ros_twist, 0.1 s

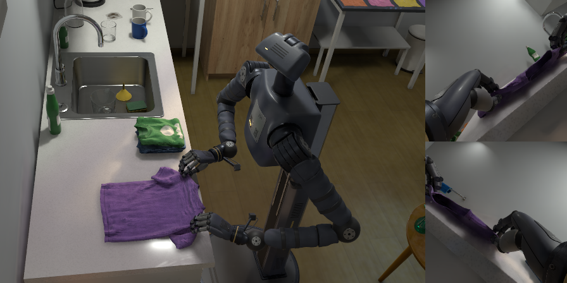R 363 -12 30, 76 33 -56, 52 22 83, 0, tips 17 44 122, 22 59 125, 4 58 124, -12 53 122, -28 55 109. L 369 237 32, 74 -37 -56, -50 26 -83, 0, tips 17 -44 122, 21 -58 126, 4 -56 124, -13 -52 121, -28 -54 109. Base. Camera 697 1313 1434, -23 -71 -66, -97 21 11

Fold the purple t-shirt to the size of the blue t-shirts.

right_twist: {linear: {x: -0.016, y: 0.000, z: -0.009}, angular: {x: 0.00, y: 0.00, z: 0.00}}
right_gripper: {position: 0.000}
right_thumb: {thumb_x: 0.000, thumb_y: 0.000, thumb_z: 0.000}
right_index: {index_x: 0.000, index_y: 0.000, index_z: 0.000}
right_middle: {middle_x: 0.000, middle_y: 0.000, middle_z: 0.000}
right_ring: {ring_x: 0.000, ring_y: 0.000, ring_z: 0.000}
right_little: {little_x: 0.000, little_y: 0.000, little_z: 0.000}
left_twist: {linear: {x: -0.020, y: 0.000, z: -0.010}, angular: {x: 0.00, y: 0.00, z: 0.00}}
left_gripper: {position: 0.000}
left_thumb: {thumb_x: 0.000, thumb_y: 0.000, thumb_z: 0.000}
left_index: {index_x: 0.000, index_y: 0.000, index_z: 0.000}
left_middle: {middle_x: 0.000, middle_y: 0.000, middle_z: 0.000}
left_ring: {ring_x: 0.000, ring_y: 0.000, ring_z: 0.000}
left_little: {little_x: 0.000, little_y: 0.000, little_z: 0.000}
cmd_vel: {linear: {x: 0.000, y: 0.000}, angular: {z: 0.00}}
